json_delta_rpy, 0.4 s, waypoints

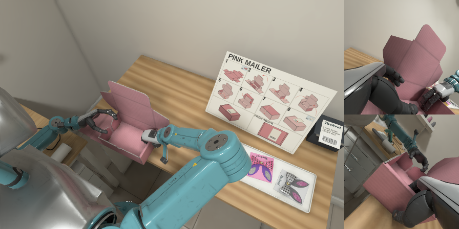R 429 -53 25, 8 10 -99, -2 100 10, 17, tips 15 33 123, 21 64 124, 4 65 124. L 401 143 85, 4 -98 -21, -99 -1 -15, 58, tips 19 -12 125, 21 -84 126, 5 -85 125. Base. Camera 141 -369 873, 46 31 -83, 49 -87 -6

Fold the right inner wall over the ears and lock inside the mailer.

{"right": {"position": {"x": 0.1, "y": -2.4, "z": 0.1}, "rotation": {"roll": 6.5, "pitch": -0.1, "yaw": 0.4}, "grip": 0.00, "thumb": {"thumb_x": 3.3, "thumb_y": 28.8, "thumb_z": -12.3}, "index": {"index_x": -1.0, "index_y": -21.2, "index_z": -7.4}, "middle": {"middle_x": 0.4, "middle_y": -12.0, "middle_z": -3.5}}, "left": {"position": {"x": -0.3, "y": -0.2, "z": -2.7}, "rotation": {"roll": -0.1, "pitch": 0.3, "yaw": 0.0}, "grip": 0.62, "thumb": {"thumb_x": -3.9, "thumb_y": 2.0, "thumb_z": -0.2}, "index": {"index_x": -0.1, "index_y": 0.1, "index_z": 0.0}, "middle": {"middle_x": -1.0, "middle_y": 0.5, "middle_z": 0.0}}, "base": {"forward": 0.0, "left": -0.1, "turn_left": 0.0}}
